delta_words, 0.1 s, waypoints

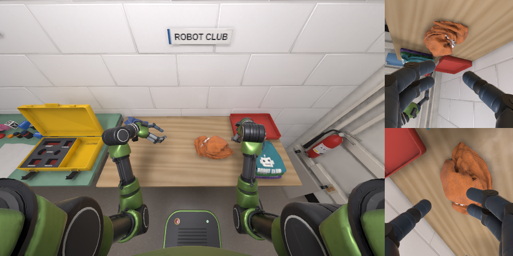R 253 601 425, -4 95 31, -39 27 -88, 45, tips 0 -32 146, 12 30 147, -12 31 146. L -168 574 404, 70 68 23, -32 1 95, 35, tips 0 27 146, 12 -25 147, -12 -26 146. Base. Head 0 52. Camera 856, 0 79 61, 100 0 0

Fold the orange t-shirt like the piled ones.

R right 21 down 61 near 10 tipnear 4 cw 1 tipright 1 open 1t500499500i500500500m500500500 L right 0 close 1t500500500i500500500m500500500 E500504
